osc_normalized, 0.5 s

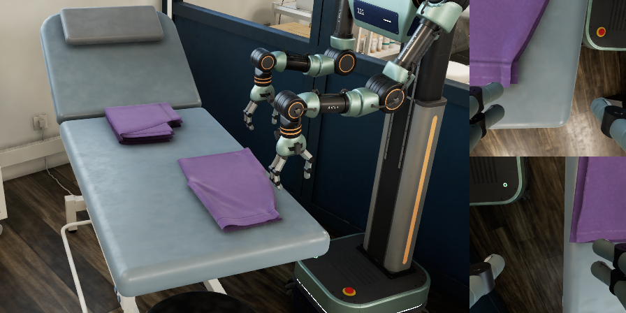R 384 -219 120, -6 0 -100, 100 0 -6, 80, tips 0 -49 145, 12 48 146, -12 48 147. L 504 207 125, -14 -1 -99, -99 0 14, 80, tips 0 49 145, 12 -48 147, -12 -48 147. Base. Camera 1330 1496 913, -40 -81 -43, -91 42 5

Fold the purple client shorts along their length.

[-0.004, -0.002, 0.003, 0.000, 0.000, 0.000, -0.27, 0.000, 0.000, 0.000, 0.000, 0.000, 0.000, 0.000, 0.000, 0.000, -0.002, -0.003, 0.007, 0.000, 0.000, 0.000, -0.27, 0.000, 0.000, 0.000, 0.000, 0.000, 0.000, 0.000, 0.000, 0.000, 0.051, 0.026, 0.086]
